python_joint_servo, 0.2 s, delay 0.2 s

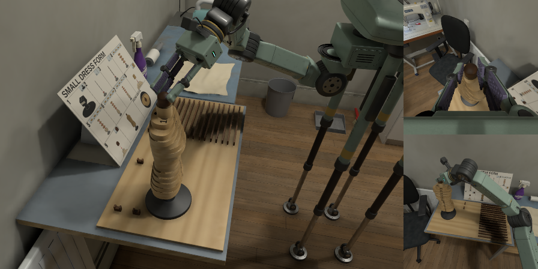R joints -4 107 -56 72 -109 76 26, 749 497 390, 51 67 -55, 79 -61 0, 29. Torso joints 602. Base. Camera 643 1059 756, 3 -76 -65, -100 -8 4
arm.servo_j([-0.074, 1.869, -0.977, 1.256, -1.895, 1.325, 0.448])
arm.gripper.move(0.029)
torso.move(0.602)
base.move(0.000, 0.000, 0.000)

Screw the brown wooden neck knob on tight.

arm.servo_j([-0.282, 1.977, -1.152, 1.159, -2.231, 1.608, 0.965])
arm.gripper.move(0.026)
